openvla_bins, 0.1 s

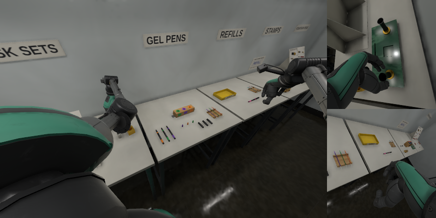R 491 -43 539, 2 78 62, 50 -55 67, 26, tips 16 19 107, 16 76 108, 6 43 75, -10 40 66, -22 39 60. L -337 10 767, 22 56 80, 58 -73 36, 35, tips 15 -21 125, 24 -71 126, 6 -71 125, -10 -40 66, -21 -39 60. Base. Head 35 38. Camera 580, -2 -78 -63

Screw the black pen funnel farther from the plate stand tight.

128 128 128 128 128 128 71 128 128 128 128 128 128 128 128 128 128 128 128 128 128 128 128 128 128 128 101 106 80 128 128 128 128 130 128 128 130 128 128 128 128 128 128 128 128 128 128 128 128
